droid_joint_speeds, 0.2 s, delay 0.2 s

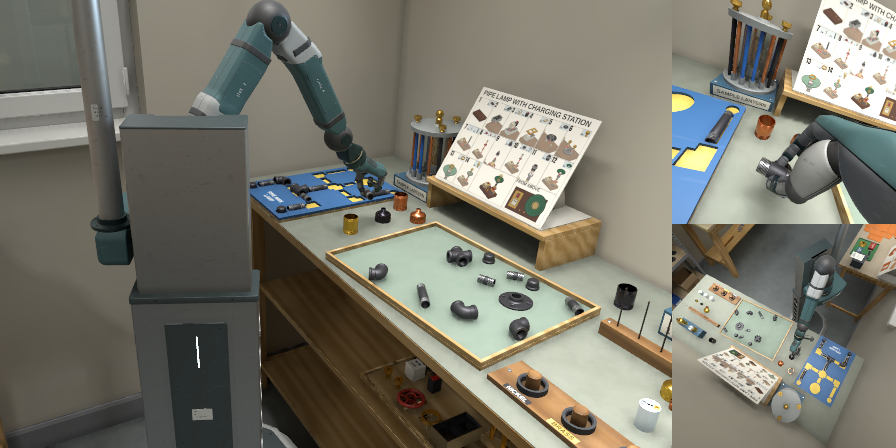R joints 60 27 125 -12 31, 351 -439 89, 33 4 -94, 11 -99 -1, 6, tips 15 32 124, 15 62 125, 6 44 63. Torso joints 664. Base. Camera -1307 -174 743, 91 -10 -41, -9 -100 3

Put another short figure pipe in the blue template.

[-0.35, 0.18, -0.37, 0.19, -0.06, 1.00, 0.000, 0.000, 0.000, 0.000, 0.000, 0.000, 0.000, 0.000, 0.000, 0.000, 0.000, 0.000, 0.00]
